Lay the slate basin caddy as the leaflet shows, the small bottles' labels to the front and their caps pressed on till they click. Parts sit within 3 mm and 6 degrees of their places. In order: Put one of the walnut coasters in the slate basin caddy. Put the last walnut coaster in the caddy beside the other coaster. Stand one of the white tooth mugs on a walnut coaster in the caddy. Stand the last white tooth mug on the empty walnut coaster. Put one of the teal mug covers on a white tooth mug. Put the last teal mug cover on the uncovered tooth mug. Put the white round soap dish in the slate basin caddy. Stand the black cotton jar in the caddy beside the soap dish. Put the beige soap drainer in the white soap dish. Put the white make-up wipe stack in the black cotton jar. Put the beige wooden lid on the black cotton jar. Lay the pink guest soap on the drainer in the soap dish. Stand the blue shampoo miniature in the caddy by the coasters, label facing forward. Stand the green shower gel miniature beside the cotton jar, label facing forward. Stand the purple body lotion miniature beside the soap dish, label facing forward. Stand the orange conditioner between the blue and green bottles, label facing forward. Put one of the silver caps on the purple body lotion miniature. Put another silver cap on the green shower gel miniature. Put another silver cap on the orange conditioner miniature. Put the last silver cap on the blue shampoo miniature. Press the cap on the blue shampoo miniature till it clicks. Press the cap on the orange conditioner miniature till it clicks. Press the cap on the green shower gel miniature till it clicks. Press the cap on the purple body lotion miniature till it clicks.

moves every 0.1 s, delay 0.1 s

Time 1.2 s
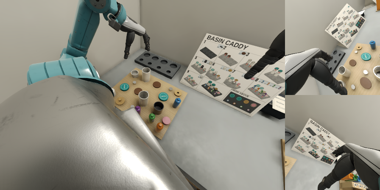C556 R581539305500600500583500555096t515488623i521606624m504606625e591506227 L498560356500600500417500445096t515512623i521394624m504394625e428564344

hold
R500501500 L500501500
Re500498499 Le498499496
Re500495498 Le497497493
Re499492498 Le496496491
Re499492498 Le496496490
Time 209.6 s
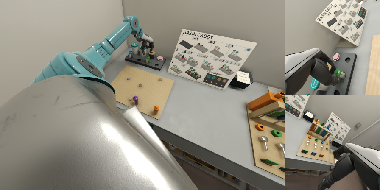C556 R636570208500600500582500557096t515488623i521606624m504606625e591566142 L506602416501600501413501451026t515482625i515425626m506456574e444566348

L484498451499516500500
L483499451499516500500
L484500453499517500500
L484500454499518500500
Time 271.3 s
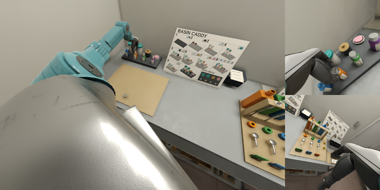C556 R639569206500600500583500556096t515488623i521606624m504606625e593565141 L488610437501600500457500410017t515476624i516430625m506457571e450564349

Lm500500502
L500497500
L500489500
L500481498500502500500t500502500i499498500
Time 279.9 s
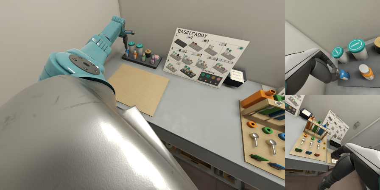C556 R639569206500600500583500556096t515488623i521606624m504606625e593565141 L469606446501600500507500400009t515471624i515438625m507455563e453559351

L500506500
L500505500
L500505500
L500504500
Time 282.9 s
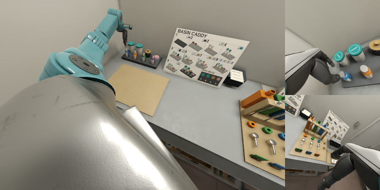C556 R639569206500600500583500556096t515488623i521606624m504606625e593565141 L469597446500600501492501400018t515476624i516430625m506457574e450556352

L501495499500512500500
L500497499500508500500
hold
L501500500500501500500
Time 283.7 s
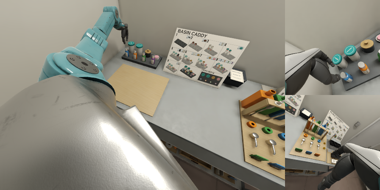C556 R639569206500600500583500556096t515488623i521606624m504606625e593565141 L470595446500600501472501404018t515476624i516430625m506457574e450554352

Lt500521502i500477502m499487534
Lt500530499i504471499m498458548
Lt500528497i502476497m498445541
Li505487497m499454519
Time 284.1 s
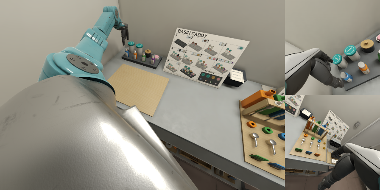C556 R639569206500600500583500556096t515488623i521606624m504606625e593565141 L470595446500600501472501404052t515494626i516408627m505446607e450554352

Lm500471503
Li503497499m500486499
hold
hold
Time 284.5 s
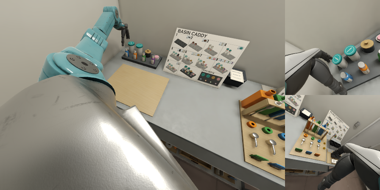C556 R639569206500600500583500556096t515488623i521606624m504606625e593565141 L470595446500600501472501404096t515512623i521395625m504395626e450554352

L500502500500495500500t500491502i500504501m500504500
L500505500500489500500i500504500
L500507500501485499500t500492501m500505500
L500509500501483499500t500496500m500505500
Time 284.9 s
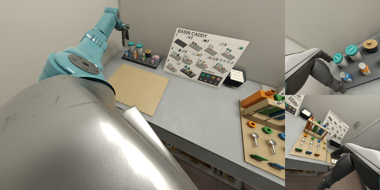C556 R639569206500600500583500556096t515488623i521606624m504606625e593565141 L470596446500600501482501402089t515505625i521403627m504397625e450555352

L500512501501484499500t500497500m500505500
L500515501501487499500t500496500i500496498m500505500
L500517500t500496500i500491498m500505500
L500517500500498500500t500496500m500505500
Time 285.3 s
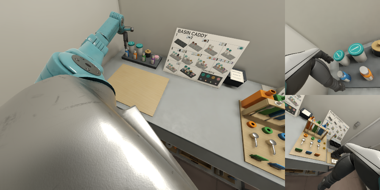C556 R639569206500600500583500556096t515488623i521606624m504606625e593565141 L470600446502600502502502400082t515501625i521405627m504403625e449558351

L500512500t500497500m500505500
Lt500497500m500505500
Lt500497500m500505500
Lt500497500m500505500
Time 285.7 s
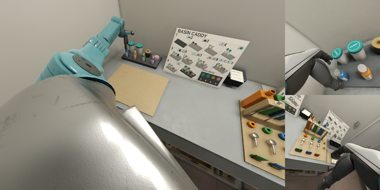C556 R639569206500600500583500556096t515488623i521606624m504606625e593565141 L470605446502600502504502400078t515496625i521398625m504409625e450560350

Lt500497500m500505500
Lt500497500m500505500
Lt500497500m500505500
Lt500497500m500505500
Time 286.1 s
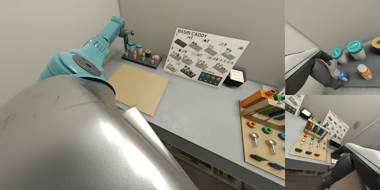C556 R639569206500600500583500556096t515488623i521606624m504606625e593565141 L470605446502600502504502400071t515493625i521398625m504415625e450560350

Lt500497500m500505500
Lt500497500m500505500
Lt500497500m500505500
Lt500497500m500505500
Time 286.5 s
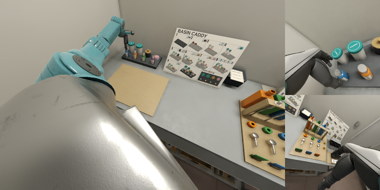C556 R639569206500600500583500556096t515488623i521606624m504606625e593565141 L470605446502600502504502400066t515490625i521398625m504421625e450560350

Lt500497500m500505500
Lt500497500m500505500
Lt500497500m500505500
Lt500497500m500505500
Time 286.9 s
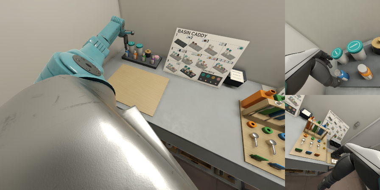C556 R639569206500600500583500556096t515488623i521606624m504606625e593565141 L470605446502600502504502400059t515487625i521398625m504427625e450560350

Lt500497500m500505500
Lt500497500m500505500
Lt500497500m500505500
Lt500497500m500505500
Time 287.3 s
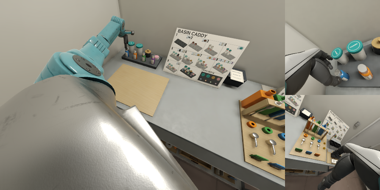C556 R639569206500600500583500556096t515488623i521606624m504606625e593565141 L470605446502600502504502400053t515483625i521398625m504434625e450560350

Lt500497500m500505500
Lt500497500m500505500
Lt500497500m500505500
Lt500496500m500505500
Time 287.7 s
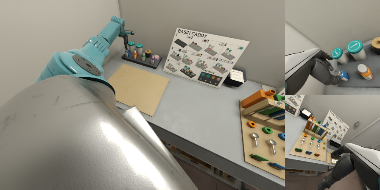C556 R639569206500600500583500556096t515488623i521606624m504606625e593565141 L470605446502600502504502400046t515480625i521398625m504440626e450560350

hold
Lt500496500
Lt500496500
Lt500496500
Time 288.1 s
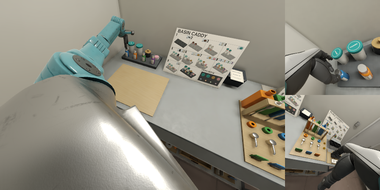C556 R639569206500600500583500556096t515488623i521606624m504606625e593565141 L470605446502600502504502400041t515477625i521398625m504444626e450560350

Lt500496500
Lt500496500
Lt500496500
Lt500496500
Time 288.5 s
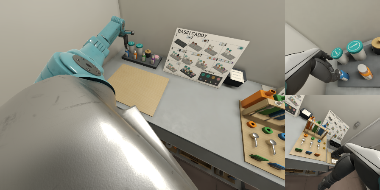C556 R639569206500600500583500556096t515488623i521606624m504606625e593565141 L470605446502600502504502400036t515472625i521398625m504444626e450560350

Lt500496500
Lt500496500
Lt500496500
Lt500496500
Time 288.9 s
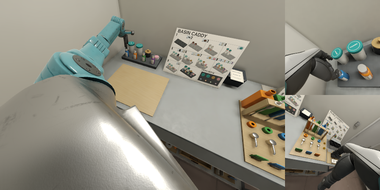C556 R639569206500600500583500556096t515488623i521606624m504606625e593565141 L470605446502600502504502400031t516467625i521398625m504444626e450560350

Lt500499499i500499500
Lt500495498i500503501m500502499
Lt499498500i500503500m500500499
Li500503500m500499500
Lm500499501
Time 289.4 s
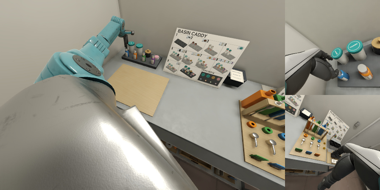C556 R639569206500600500583500556096t515488623i521606624m504606625e593565141 L470605446502600502504502400025t516462624i521400626m504445625e450560350

hold
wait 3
Lt501498499i501493498m500501499
Lt501493497i500496499m500503498
Lt500501500i500496498m500500499
